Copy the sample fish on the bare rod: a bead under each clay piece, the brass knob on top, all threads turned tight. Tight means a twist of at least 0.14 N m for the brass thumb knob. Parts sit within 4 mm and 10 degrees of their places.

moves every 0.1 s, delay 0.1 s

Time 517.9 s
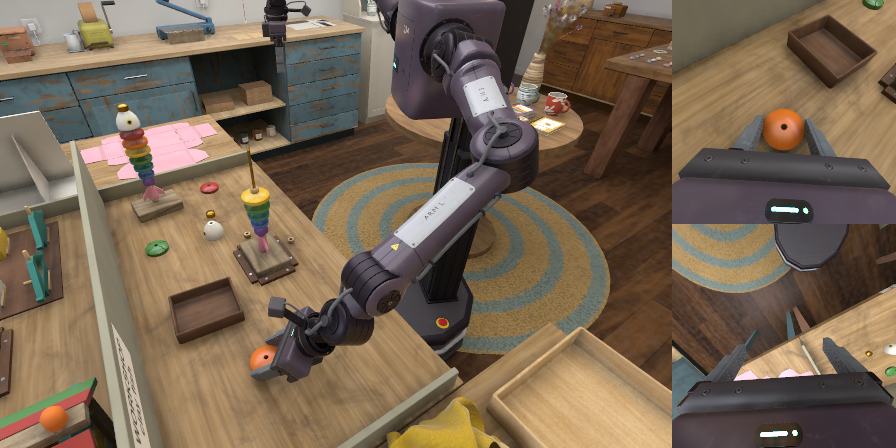C538 R458585554500600501513501401110e513508611 L470657345431571516522499598059e570570383

L506461509
L503453516
L501453525499500500500
L498456532
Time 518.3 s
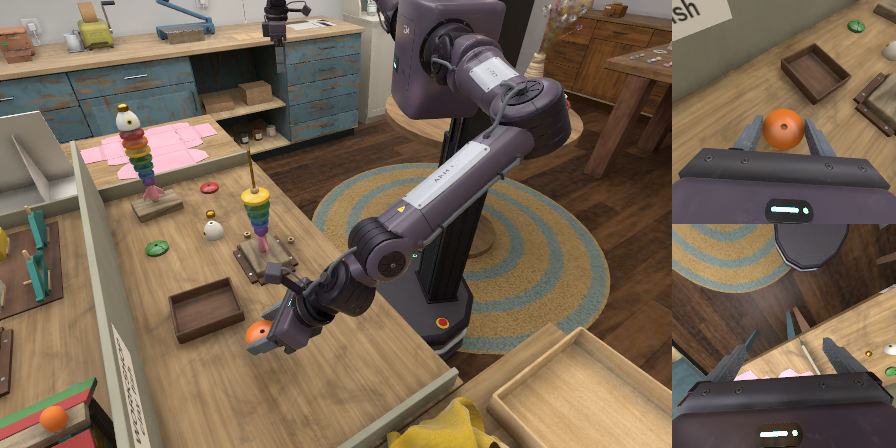C538 R458585554500600501513501401110e513508611 L469640349431571515521500598059e574554382

L497458536
L497460536
L495460535
L495460535
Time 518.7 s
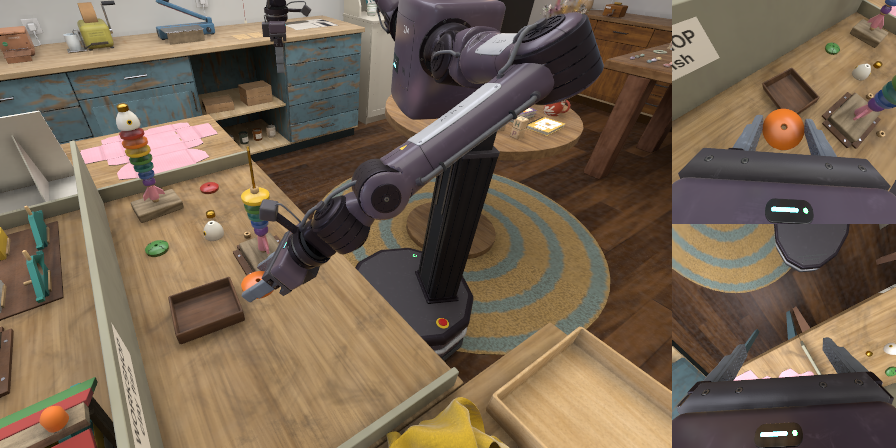C538 R458585554500600501513501401110e513508611 L467622364431571514521500598059e578535384

L496460535
L496460535
L496460535
L497461534
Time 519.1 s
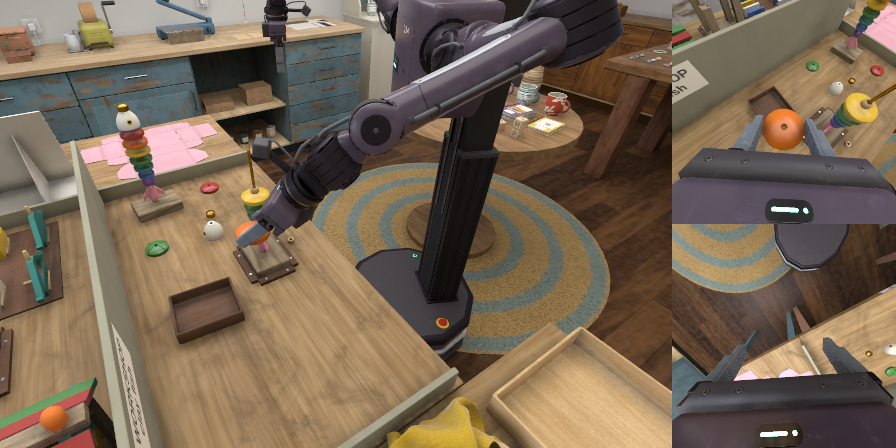C538 R458585554500600501513501401110e513508611 L464604378431571515521501598059e582524389

L496461534
L496461534
L496462536
L496465538
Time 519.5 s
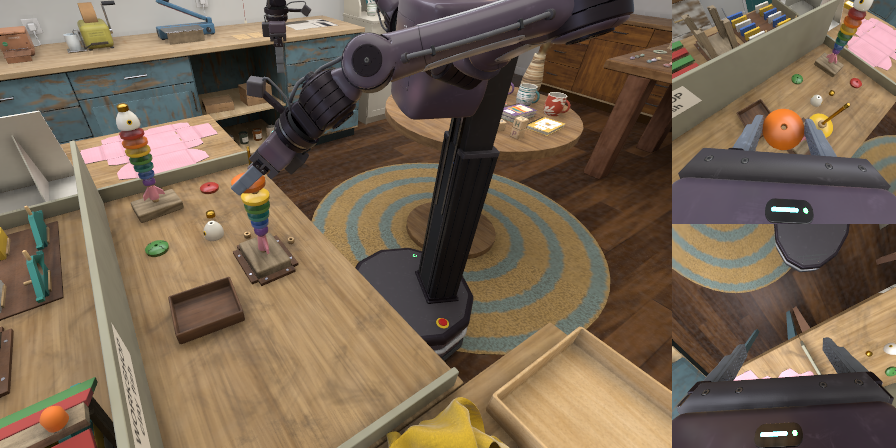C538 R458585554500600501513501401110e513508610 L462587392431571514521501598059e585518392

L495478540
L495491540
L496501535
L497505526
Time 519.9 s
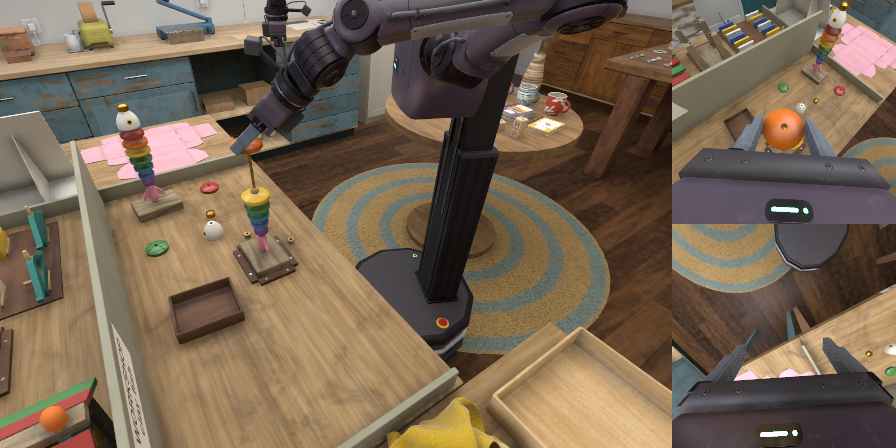C538 R458585555500600501513501401110e513508610 L459579409431571515521501598059e584515394

L499504514
L501501505
hold
hold
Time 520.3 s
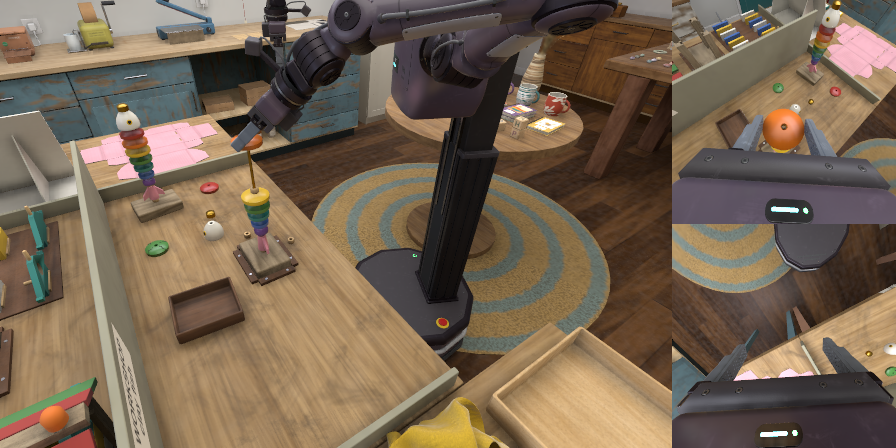C538 R458585554500600501513501401110e513508610 L458581414431571515521500598059e581515393

hold
L501500502
L501500503
L501500503
hold
L501500502
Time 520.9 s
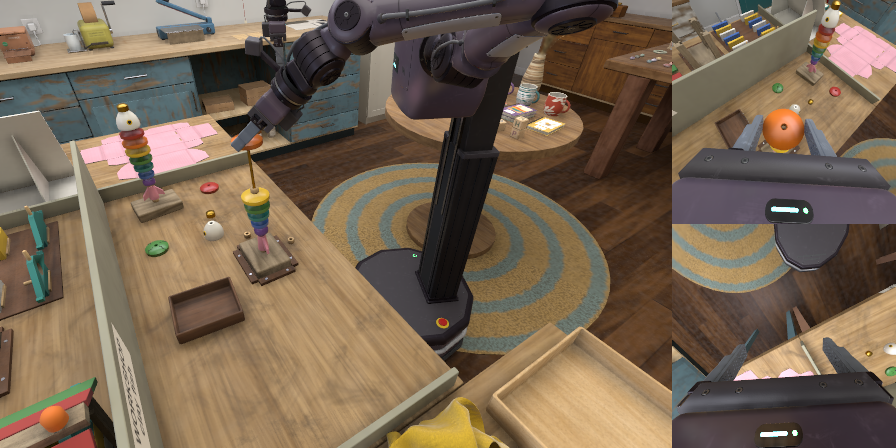C538 R458585554500600501513501401110e513508610 L458581414431571515521500598059e581515393

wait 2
L501502502
L502505502
L502508502
L501511502
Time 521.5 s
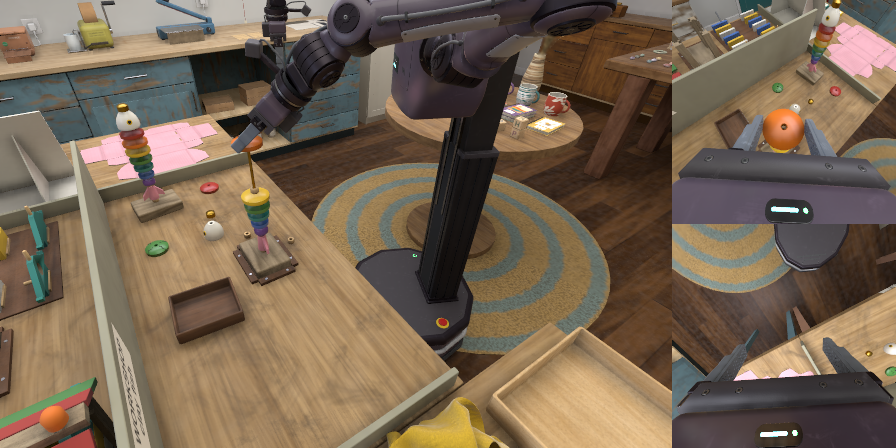C538 R458585554500600501513501401110e513508610 L458582414431571515522500598059e580516393

L501518502
L501525502
L502533501
L502538501
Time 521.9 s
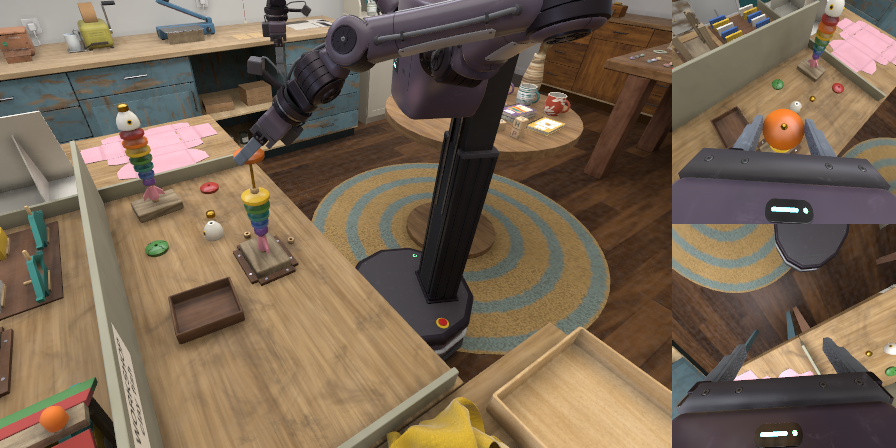C538 R458585554500600501513501401110e513508610 L458590414431571515522500598059e578518391

L501533501
L501524502
L502516502
L502511502500500500512
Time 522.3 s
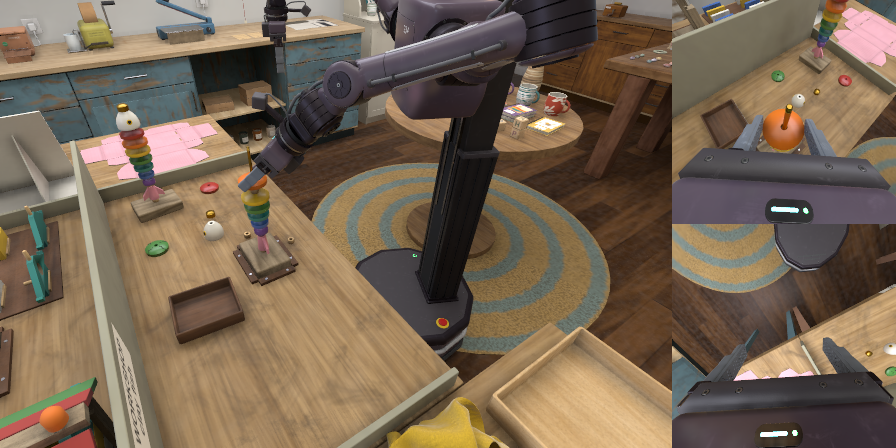C538 R458585554500600501513501401110e513508610 L458604414431571515522500598059e574525387

hold
hold
hold
hold
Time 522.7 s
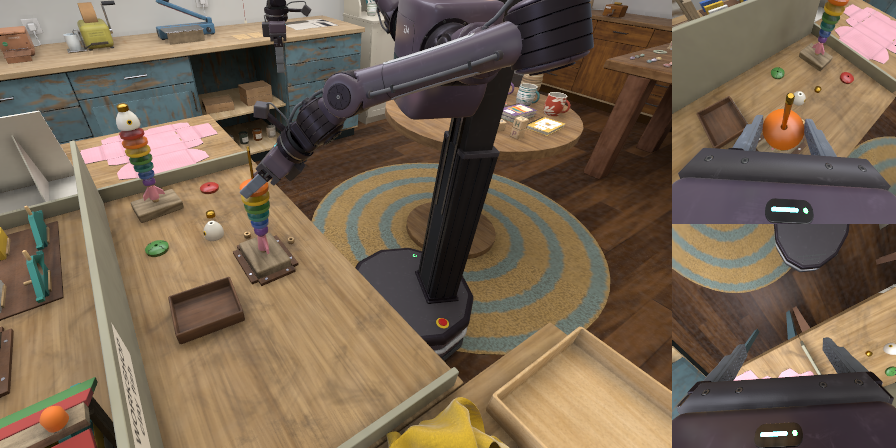C538 R458585554500600501513501401110e513508611 L458607414431571515522500598059e574526387

hold
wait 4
L502500501
hold
hold
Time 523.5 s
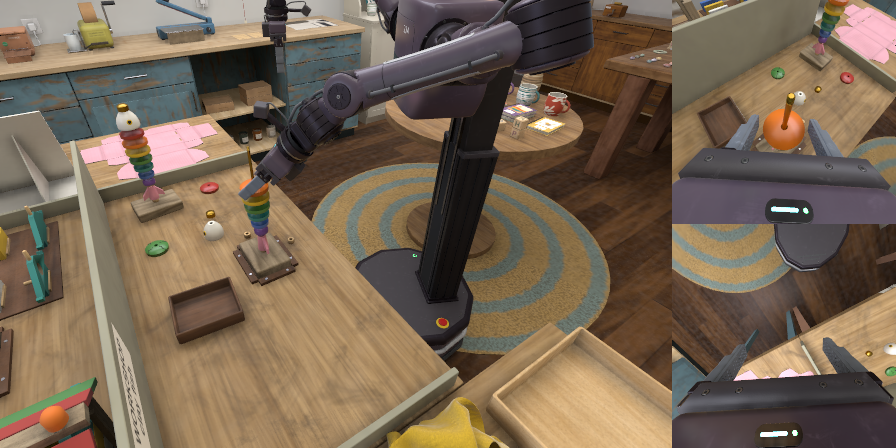C538 R458585554500600501513501401110e513508610 L458607414431571515522500598071e574526387

hold
L513494499
L527490496500499500463
L540490495500497501500
L544497498500494500500
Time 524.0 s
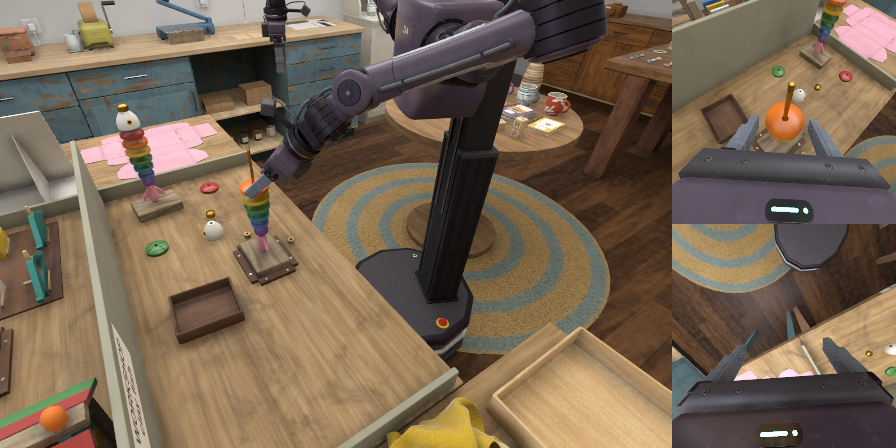C538 R458585554500600501513501401110e513508610 L463605413431571515521500598071e579521389

L529517506500489500500
L508539514500484500500
L497550517500481499500
L495550517500481499500
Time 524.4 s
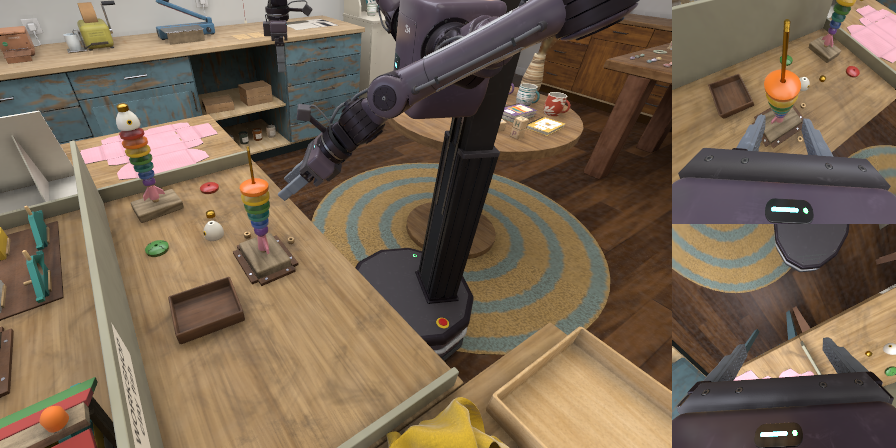C538 R459585555499600500513501401110e513508610 L476611415429570504505500600045e584519391

L497545518500482500500
L500541517500483501500
L500542518499482501500
L498545519499481500500
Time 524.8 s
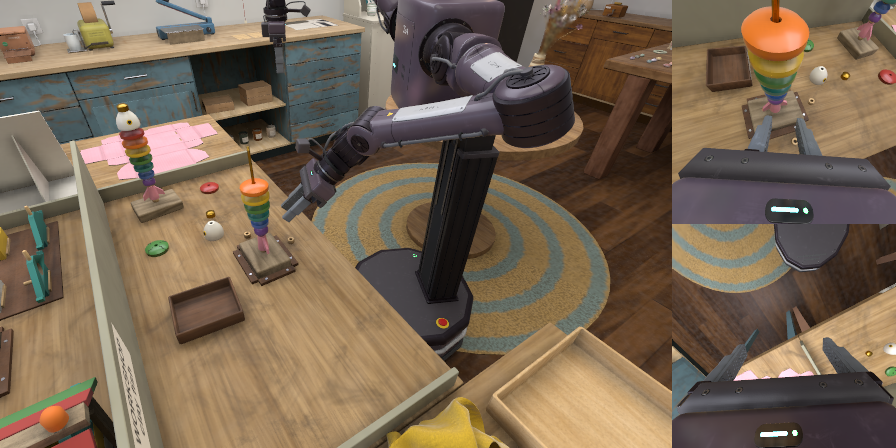C538 R458585554500600501513501401110e513508610 L473632421431571485478499598034e574554382

L498542518500484500500
L499533515500489500500
L500519509500494500500
L501508505
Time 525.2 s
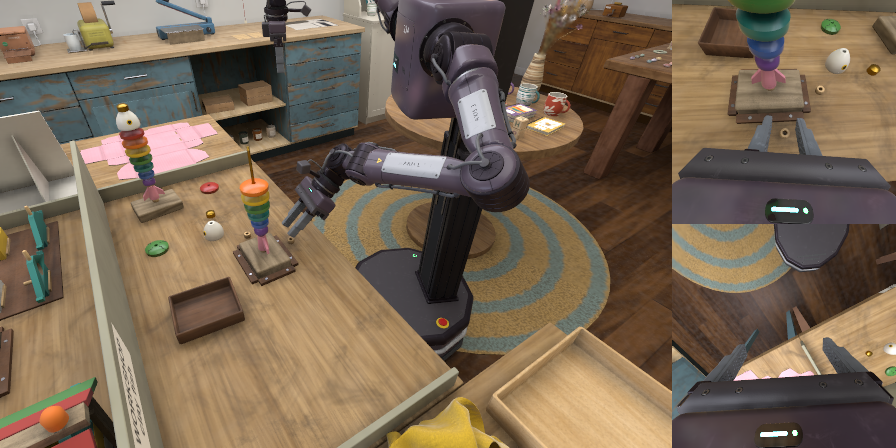C538 R458585554500600501513501401110e513508610 L473649428437571469456500590034e571584388

L501503503500499501500
L501501503
hold
L501507503
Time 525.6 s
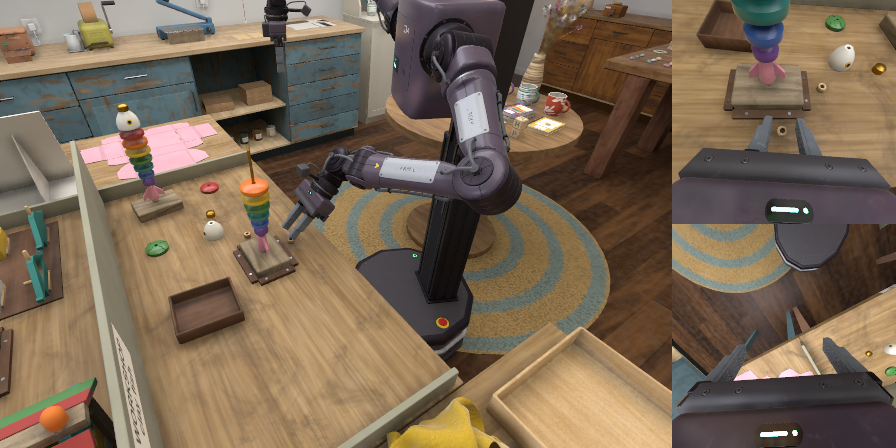C538 R458585554500600501513501401110e513508610 L472651429438571468454500589034e569585388

L501515502499500501500
L501517502
L501514503
L502509504
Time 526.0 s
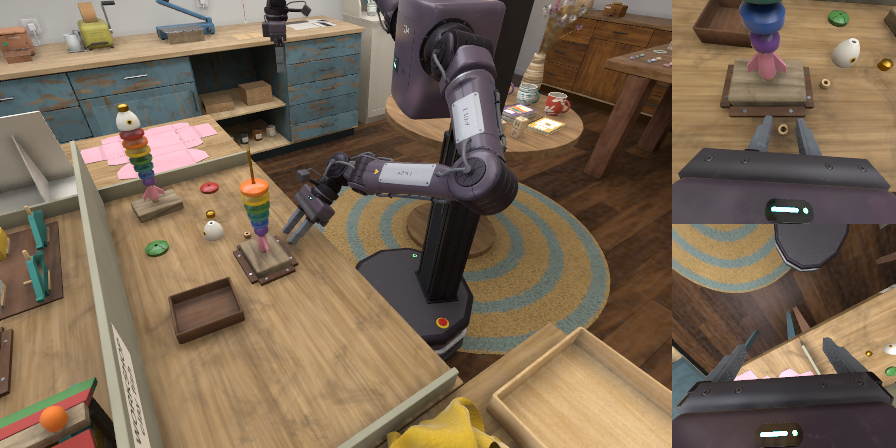C538 R458585554500600501513501401110e513508610 L472655428438571467453500588034e567586389

hold
hold
L502502503500500501479
hold
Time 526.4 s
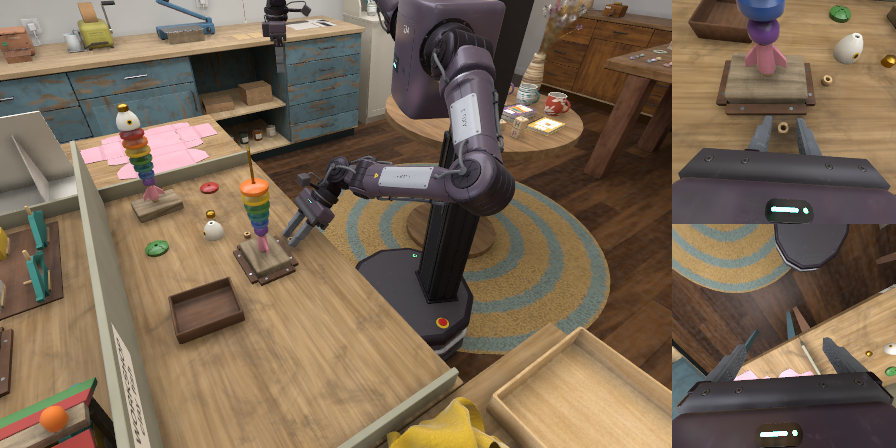C538 R458585554500600501513501401110e513508610 L472657429437571467453500589034e566586389

hold
hold
L502501503499500500500
hold
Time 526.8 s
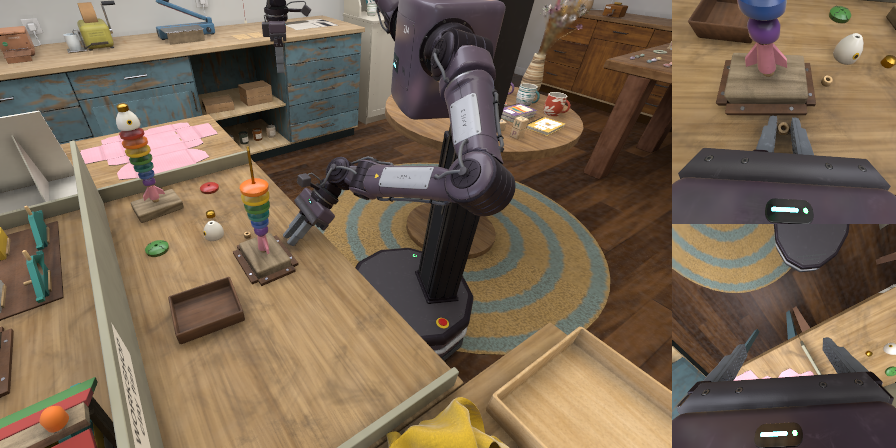C538 R458585554500600501513501401110e513508610 L472657429437571467453499588017e566586389

hold
L502502504500500500496
hold
hold
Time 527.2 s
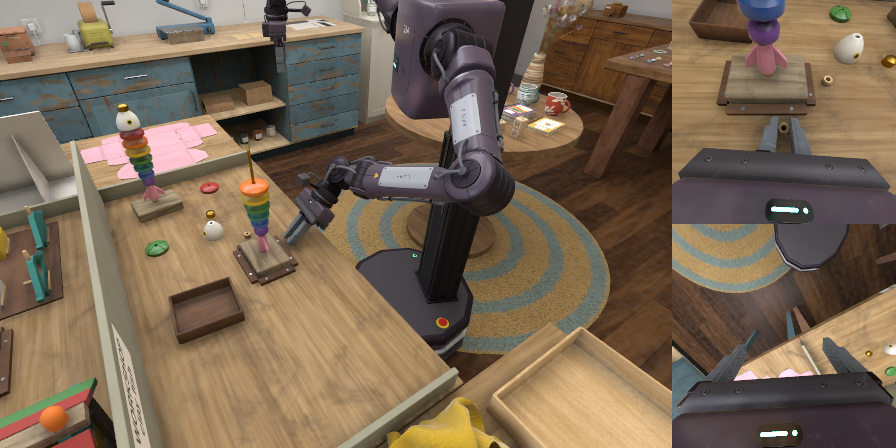C538 R458585554500600501513501401110e513508610 L472657429438571467453500588016e566586389

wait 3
L501502503
L501503502
hold
hold
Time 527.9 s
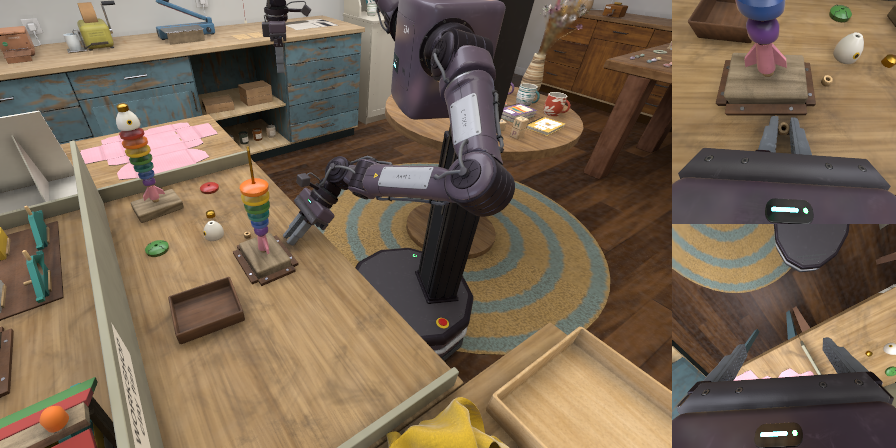C538 R458585554500600501513501401110e513508610 L472657429437571467453500588016e566587389

hold
Le498495497
Le494490495
L502502502e493489496
Le493489496
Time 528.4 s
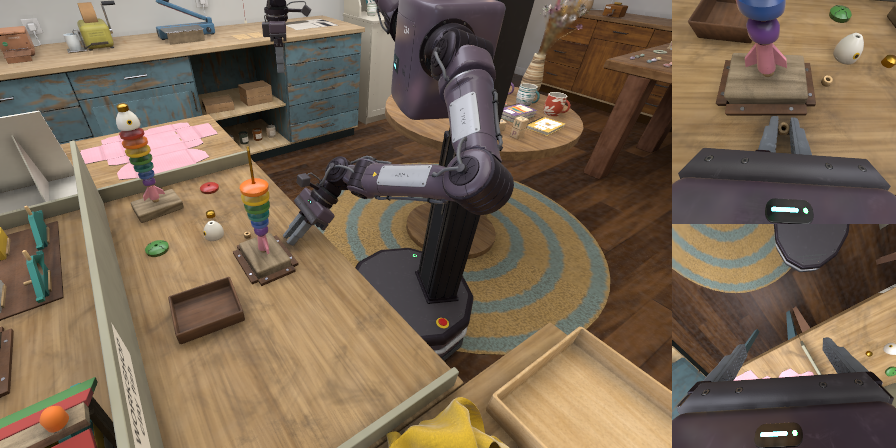C538 R458585554500600501513501401110e513508610 L472657429437571467453500588016e564585388

Le493489496
L501502502e493490497
Le493490497
L501499501
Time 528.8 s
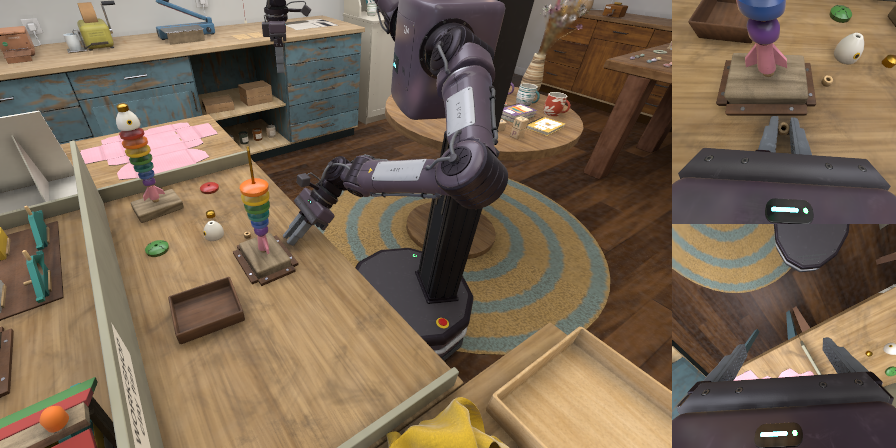C538 R458585554500600501513501401110e513508610 L472657429438571467453500588016e560580387

L501488501e501489496
L501475502e506489495
L501467502500501501500
L502464502
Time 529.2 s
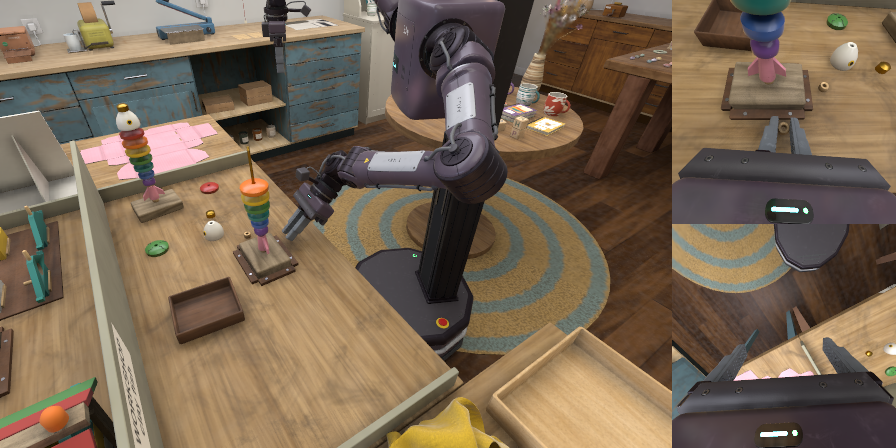C538 R458585554500600501513501401110e513508610 L472651429437571467453500589016e560576385

L501459503499503500500
L499452503499506500500e499501500
L498449501500509499500e501489497
L497448499500512498500e509471491
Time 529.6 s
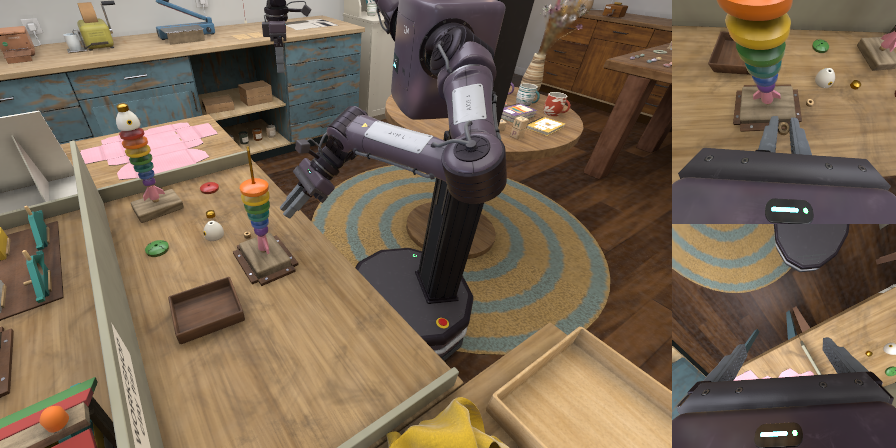C538 R458585554500600501513501401110e513508610 L472633429434569471459499591016e561577385

L495447499499515499500
L495448500499517500500
L494448501500518500500
L494449501500519500500
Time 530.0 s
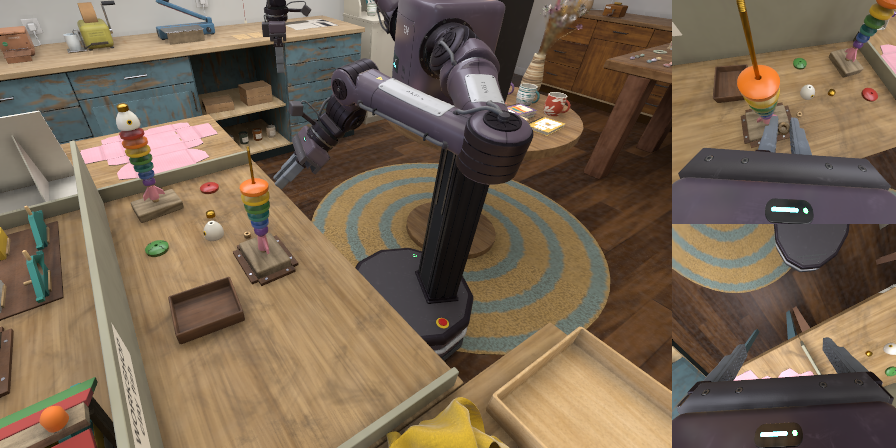C538 R458585554500600501513501401110e513508610 L470610426430570485479501598016e566563382

L494449500500519500500
L495450499500518499500
L492457494501517499500
L484471485501514500500
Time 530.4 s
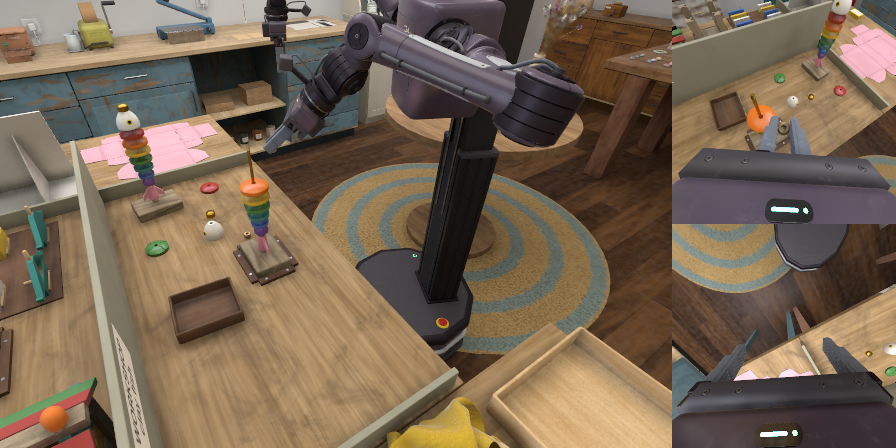C538 R458585554500600501513501401110e513508610 L467588425429570504507501600016e576550382

L481485479500509500500
L482499480
L488505487
L496505495500500500500
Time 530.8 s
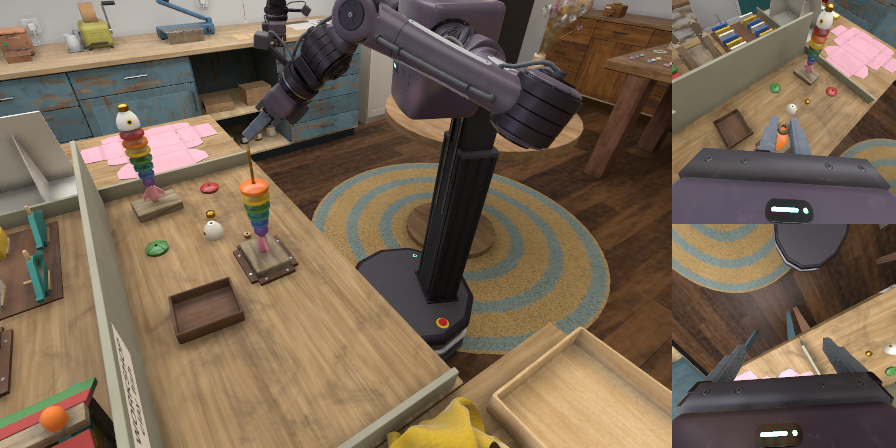C538 R458585554500600501513501401110e513508610 L460580416430570515521500598016e574551382

L501501501
hold
hold
hold
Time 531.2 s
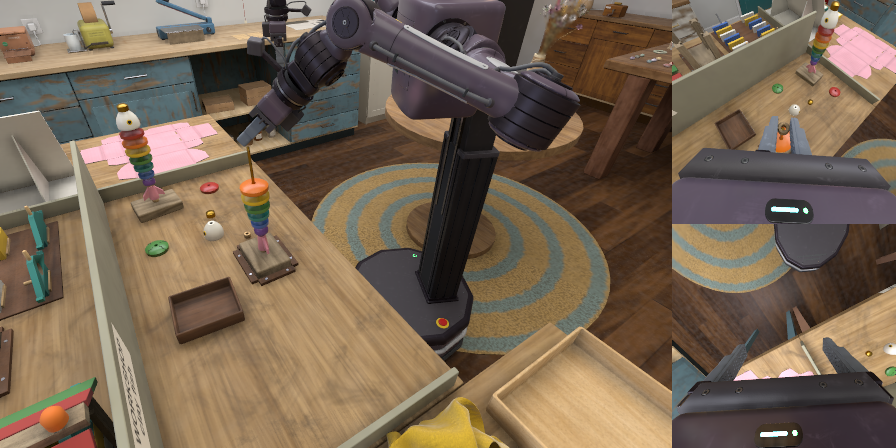C538 R458585555500600501513501401110e513508611 L459581414430570515521501598016e574551382

hold
L500499503
hold
hold
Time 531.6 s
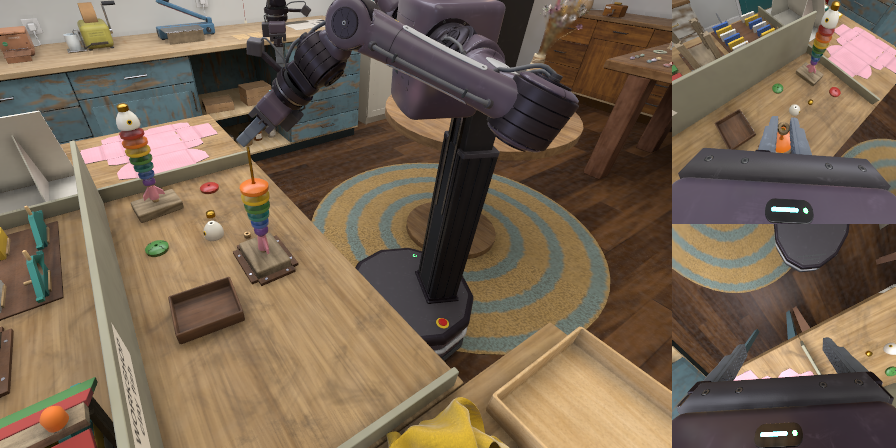C538 R458585554500600501513501401110e513508610 L458581414430570515521500598016e574552382

hold
L501502502
L501505502500500499500
L501508502
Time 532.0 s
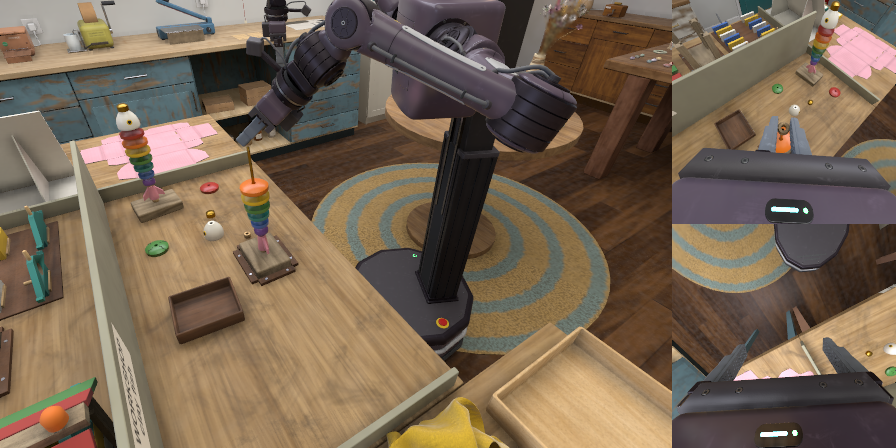C538 R458585554500600501513501401110e513508610 L458581414431570515521500598016e574552382

L501512502
L501522502
L501531502
L501534502
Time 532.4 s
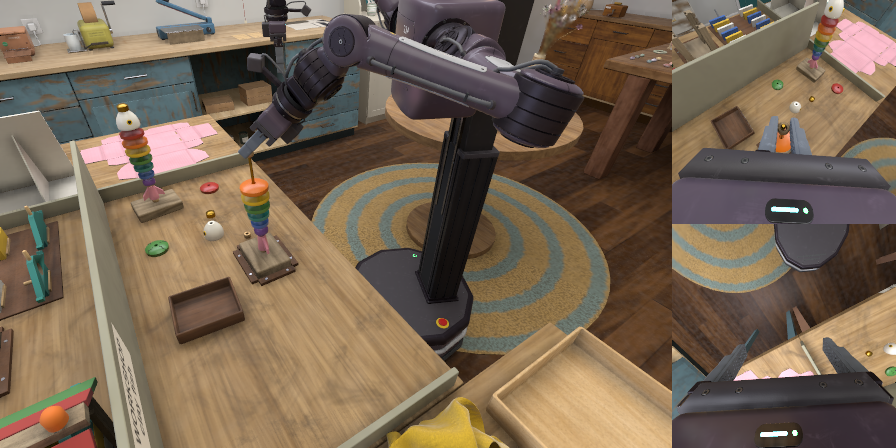C538 R458585554500600501513501401110e513508610 L458589414431571515521500598016e576550382

L502533502
L502525502
L501515502500500500512
L502507502
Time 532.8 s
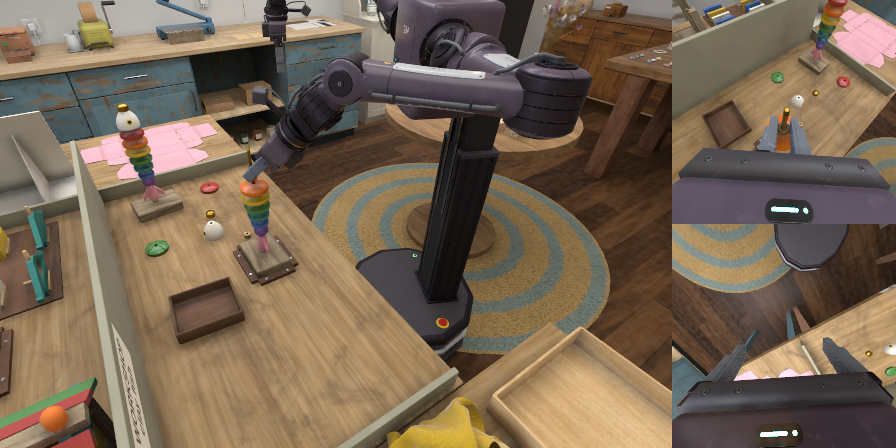C538 R458585554500600501513501401110e513508610 L458601414431571515521500598016e578547382

L501502502
hold
hold
hold
